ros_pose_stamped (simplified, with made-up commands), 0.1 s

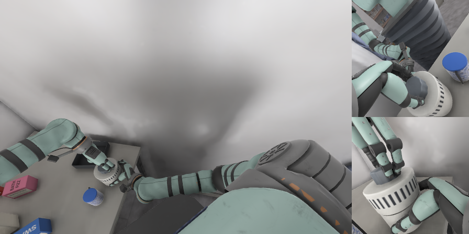R 409 62 828, 42 80 -42, 88 -47 0, 81, tips 12 -9 104, 18 86 105, 4 85 106. L 410 71 912, -1 1 -100, 80 59 0, 40, tips 12 -9 105, 18 -62 105, 3 -61 106. Base. Camera 84 -44 1461, 55 -38 -75, -54 -84 3
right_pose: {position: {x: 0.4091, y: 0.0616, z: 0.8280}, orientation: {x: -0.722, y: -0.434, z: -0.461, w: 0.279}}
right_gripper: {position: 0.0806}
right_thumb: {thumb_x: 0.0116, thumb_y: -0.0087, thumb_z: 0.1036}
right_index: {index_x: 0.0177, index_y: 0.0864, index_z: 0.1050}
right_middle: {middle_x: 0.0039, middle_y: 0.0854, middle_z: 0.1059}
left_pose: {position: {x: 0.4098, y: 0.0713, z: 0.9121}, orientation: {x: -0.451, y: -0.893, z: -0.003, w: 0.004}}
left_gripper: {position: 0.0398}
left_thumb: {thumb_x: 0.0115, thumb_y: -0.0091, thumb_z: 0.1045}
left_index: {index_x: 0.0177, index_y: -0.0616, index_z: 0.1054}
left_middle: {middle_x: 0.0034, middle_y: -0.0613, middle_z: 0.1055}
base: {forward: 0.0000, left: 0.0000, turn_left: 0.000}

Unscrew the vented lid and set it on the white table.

right_pose: {position: {x: 0.4092, y: 0.0615, z: 0.8271}, orientation: {x: -0.723, y: -0.434, z: -0.461, w: 0.277}}
right_gripper: {position: 0.0669}
right_thumb: {thumb_x: 0.0103, thumb_y: 0.0373, thumb_z: 0.1026}
right_index: {index_x: 0.0172, index_y: 0.0593, index_z: 0.1080}
right_middle: {middle_x: 0.0037, middle_y: 0.0644, middle_z: 0.1049}
left_pose: {position: {x: 0.4098, y: 0.0717, z: 0.9128}, orientation: {x: -0.239, y: -0.971, z: 0.000, w: 0.001}}
left_gripper: {position: 0.0248}
left_thumb: {thumb_x: 0.0145, thumb_y: -0.0311, thumb_z: 0.1015}
left_index: {index_x: 0.0169, index_y: -0.0484, index_z: 0.1024}
left_middle: {middle_x: 0.0039, middle_y: -0.0530, middle_z: 0.1034}
